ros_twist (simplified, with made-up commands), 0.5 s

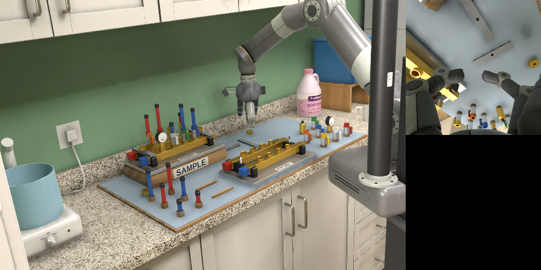R 648 216 993, 1 1 -100, 96 -27 1, 30, tips 0 -28 158, 30 125 157, 0 25 160, -30 122 159. Camera -887 789 1502, 92 -23 -31, -27 -96 -9

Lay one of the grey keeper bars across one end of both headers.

twist: {linear: {x: 0.053, y: -0.015, z: -0.023}, angular: {x: 0.01, y: 0.03, z: -1.38}}
gripper: {position: 0.030}
thumb: {thumb_x: 0.000, thumb_y: 0.000, thumb_z: 0.000}
index: {index_x: 0.000, index_y: 0.000, index_z: 0.000}
middle: {middle_x: 0.000, middle_y: 0.000, middle_z: 0.000}
ring: {ring_x: 0.000, ring_y: 0.000, ring_z: 0.000}
